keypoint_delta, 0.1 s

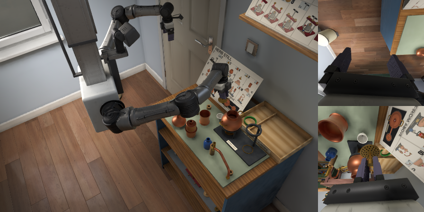R 290 1067 1052, 19 97 -18, 70 0 72, 14. L -12 925 1507, 0 100 0, 30 0 -95, 94. Base. Camera 2115, -6 73 68, 100 8 0

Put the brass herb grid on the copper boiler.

R511466458502501503496501496 L500500500 B500500500
